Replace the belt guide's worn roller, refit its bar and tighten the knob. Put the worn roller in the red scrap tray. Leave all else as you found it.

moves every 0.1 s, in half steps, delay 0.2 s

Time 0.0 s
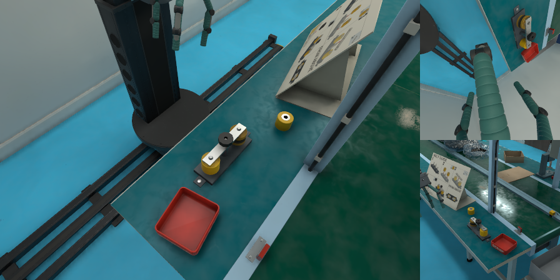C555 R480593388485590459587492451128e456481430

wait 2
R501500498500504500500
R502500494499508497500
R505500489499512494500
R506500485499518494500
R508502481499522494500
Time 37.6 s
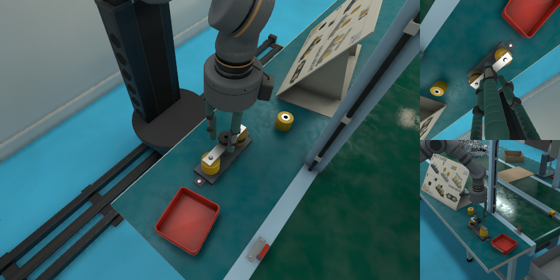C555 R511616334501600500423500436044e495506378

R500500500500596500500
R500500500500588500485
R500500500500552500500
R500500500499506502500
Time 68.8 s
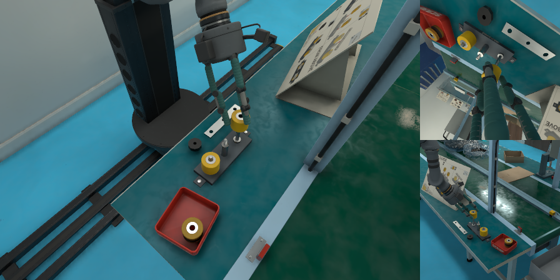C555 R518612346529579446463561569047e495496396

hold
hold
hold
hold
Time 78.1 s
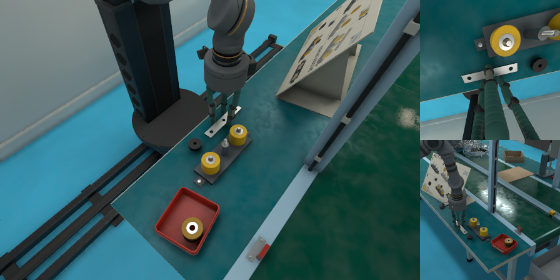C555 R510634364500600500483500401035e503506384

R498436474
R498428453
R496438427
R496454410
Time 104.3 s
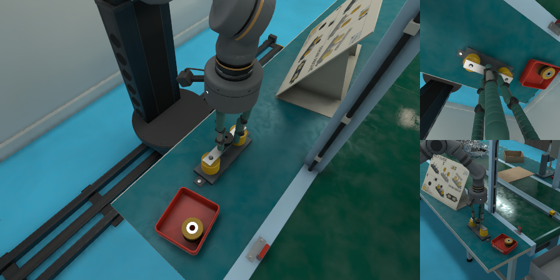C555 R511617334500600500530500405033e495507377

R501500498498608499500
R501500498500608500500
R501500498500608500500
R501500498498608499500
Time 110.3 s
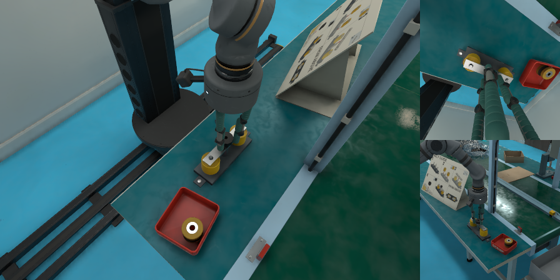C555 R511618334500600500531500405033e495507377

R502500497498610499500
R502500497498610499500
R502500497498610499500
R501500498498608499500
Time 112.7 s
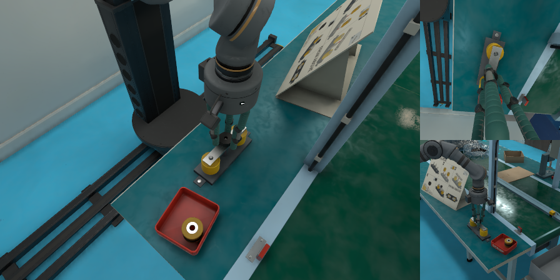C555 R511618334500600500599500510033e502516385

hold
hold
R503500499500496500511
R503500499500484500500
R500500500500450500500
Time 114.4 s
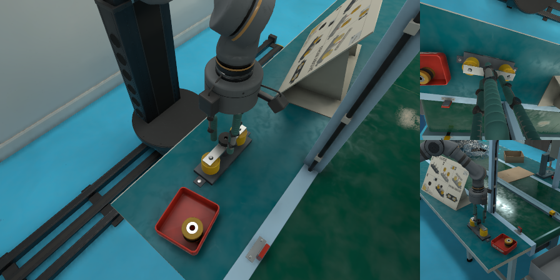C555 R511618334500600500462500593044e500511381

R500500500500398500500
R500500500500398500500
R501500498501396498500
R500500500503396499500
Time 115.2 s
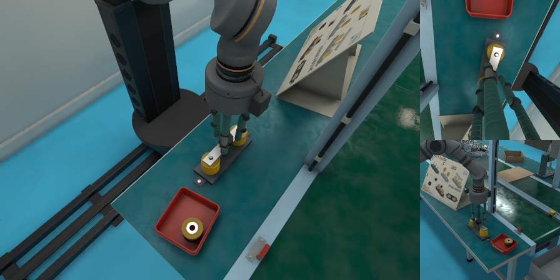C555 R511618334500600500412500453044e498508378

R500500500502398501500
R500500500502398501500
R500500500500396500500
R500500500501396498500
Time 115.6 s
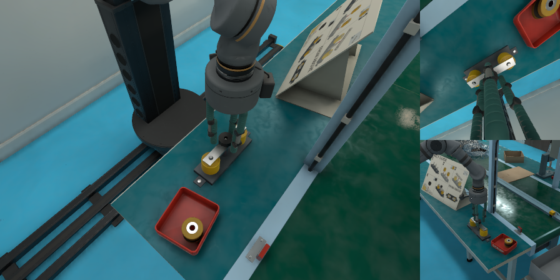C555 R511618334499600500472500404044e496507377

R500500500500406500482
R500500500500446500500
R500500500500494500500
R500500500500546500500
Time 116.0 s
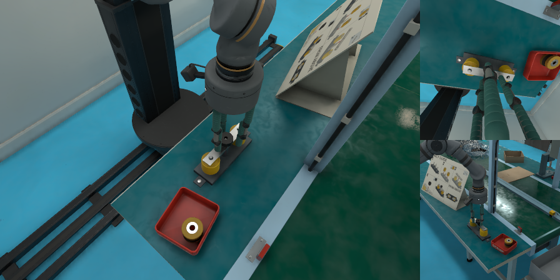C555 R511618334500600499542499409041e495507377

R502500497500582500500
R501500498500596500500
R501500498498600499500
R501500498498600499490
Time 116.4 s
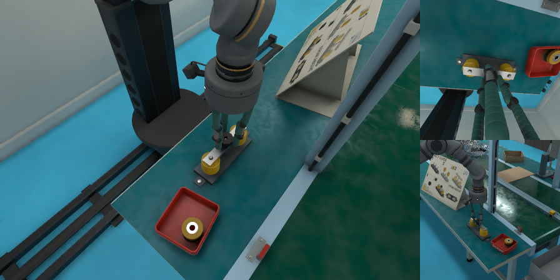C555 R511618334500600500504500400033e496507377

R501500498498600499500
R501500498498598499500
R501500498498598499500
R501500498498598499500
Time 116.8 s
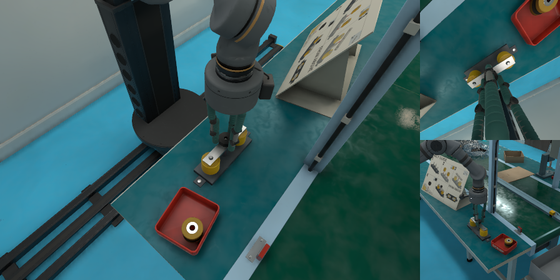C555 R511618334500600500434500425032e497508378

R501500498498598499500
R501500498498598499500e511508512
R501500498497598501500
R503500499497598501500
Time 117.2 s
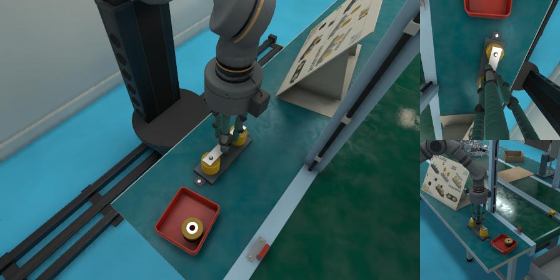C555 R511618334500600501402500480032e498509378

R503500499497598501500
R502500501497598501500
R503500499497598501500
R503500499497598501500
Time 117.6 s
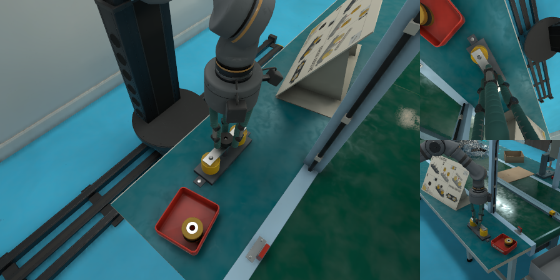C555 R511618334500600501415500553032e500511380

R503500499497596501500
R503500499499590502500
R503500499499582502500
R503500499499578502500
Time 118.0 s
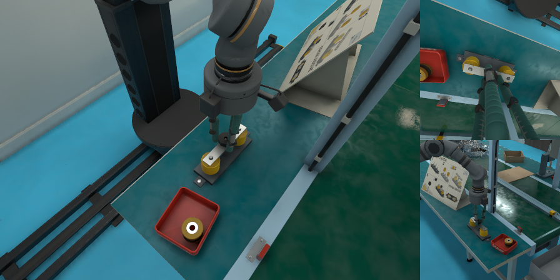C555 R511618334500600501482499598032e501512382

R503500499499578502500
R503500499499578502500
R503500499499580502500
R503500499499582502500
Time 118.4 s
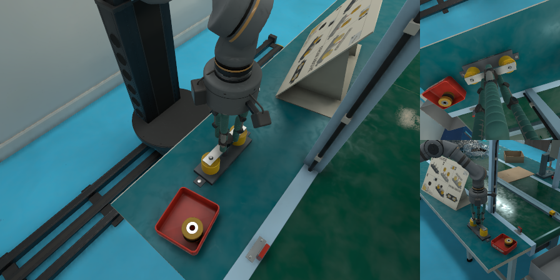C555 R511618334501600500540499592032e501514383

R503500499499576502500
R503500499500550500500
hold
R501500498500510500500
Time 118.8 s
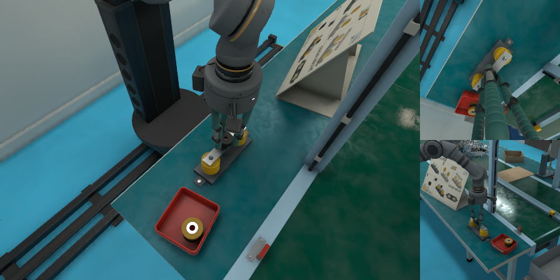C555 R511618334500600500578500562032e502515384

hold
hold
R503500499498506499516
hold
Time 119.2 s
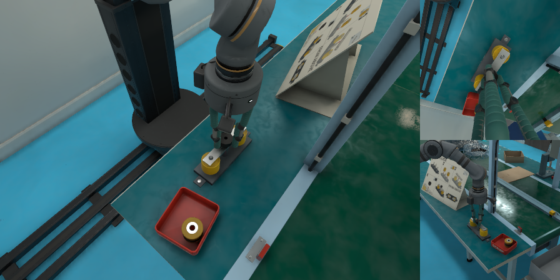C555 R511618334500600500583500556032e502515384

hold
hold
R498498499500500500505
R498484499
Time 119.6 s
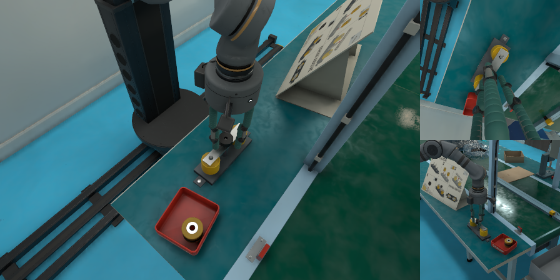C555 R511618334500600500584500554048e502515384

R500468500500500500513
R500454500498500499500
R502446497494500498521
R502454494485500497500
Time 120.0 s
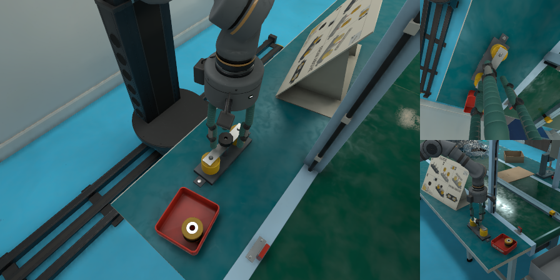C555 R511613334500600499584500554060e501511386

R503466492477500494517
R504472491476500493500
R502472489474500492521
R502472489473500494500
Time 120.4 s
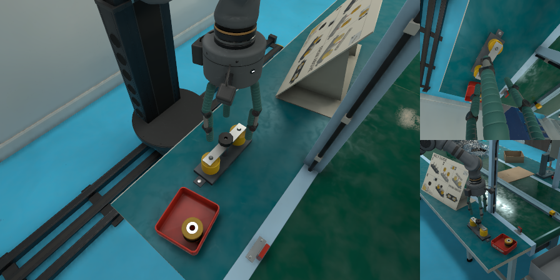C555 R512604332504599486584504554084e501503395

R502470489473500494518
R505470489474500492500
R503472488474500492519
R502474489476500493500
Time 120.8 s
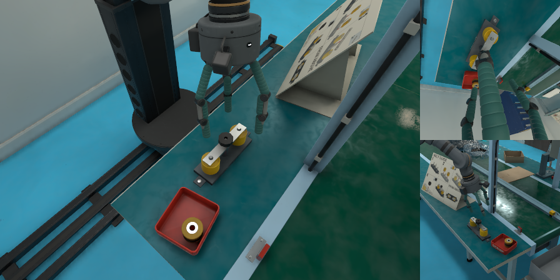C555 R512598330510594466585510552109e500498406

R501476491479500495507
R502482494483500496500
R501490496489500498500
hold
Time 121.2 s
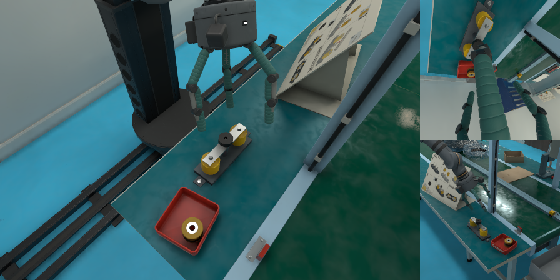C555 R513592327514586450585515550128e499496413

hold
hold
hold
hold
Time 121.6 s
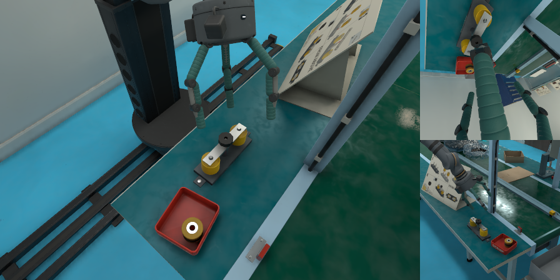C555 R513591327515584447585516550128e499496414

hold
hold
hold
hold
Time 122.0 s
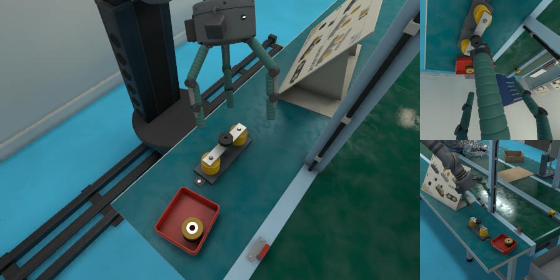C555 R513591327515584448585516550128e499496414

hold
hold
hold
hold
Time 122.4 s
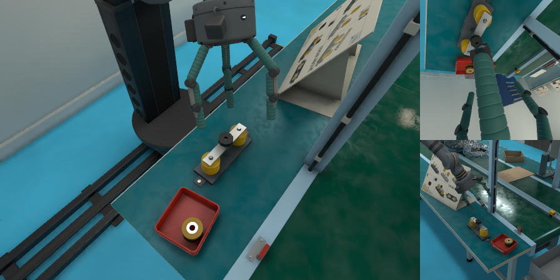C555 R513591327515584448585516550128e499496414

done
